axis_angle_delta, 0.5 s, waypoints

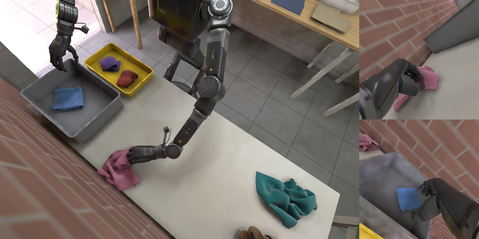R 524 -248 212, 10 2 -99, 98 16 10, 60, tips 15 9 124, 21 84 125, 4 84 125, -13 85 122, -28 86 109. L 647 240 37, 37 -41 -84, -56 62 -55, 11, tips 15 -34 124, 21 -60 125, 4 -60 125, -13 -60 122, -28 -62 109. Base. Camera 709 492 892, -38 -20 -90, -60 80 7

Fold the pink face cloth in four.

right position: 0.0 0.0 0.0; gripper: 6.0; thumb: 0.0 0.0 0.0; index: 0.0 0.0 0.0; middle: 0.0 0.0 0.0; ring: 0.0 0.0 0.0
left position: 0.3 0.4 0.2; rotation: 0.01 0.04 1.00 2.2; gripper: 3.0; thumb: 0.0 0.9 0.0; index: 0.0 -0.8 0.0; middle: 0.0 -0.8 0.0; ring: 0.0 -0.8 0.0; little: 0.0 -0.9 0.0
base: 0.0 0.0 0.0
